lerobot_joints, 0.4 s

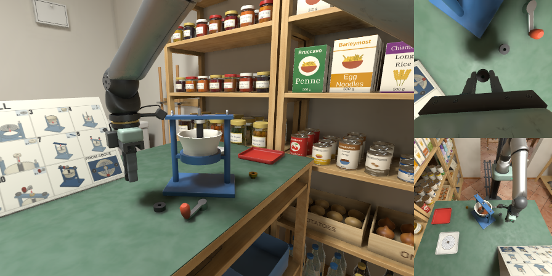R joints 12 49 12 80 -12 53 -72, 654 -50 84, 0 0 -100, -96 26 0, 28. Torso joints 578. Base. Camera 166 212 292, 65 -73 -22, -75 -66 -2
{"j1.pos": 12.4, "j2.pos": 48.5, "j3.pos": 12.5, "j4.pos": 79.5, "j5.pos": -11.6, "j6.pos": 53.3, "j7.pos": -71.7, "grip.pos": 26, "t1.pos": 578.4, "forward.pos": 0.0, "left.pos": 0.0, "turn_left.pos": 0.0}

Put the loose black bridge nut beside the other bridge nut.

{"j1.pos": 10.1, "j2.pos": 53.7, "j3.pos": 9.4, "j4.pos": 80.0, "j5.pos": -10.5, "j6.pos": 46.9, "j7.pos": -62.4, "grip.pos": 0, "t1.pos": 578.5, "forward.pos": -0.2, "left.pos": 0.0, "turn_left.pos": 0.0}
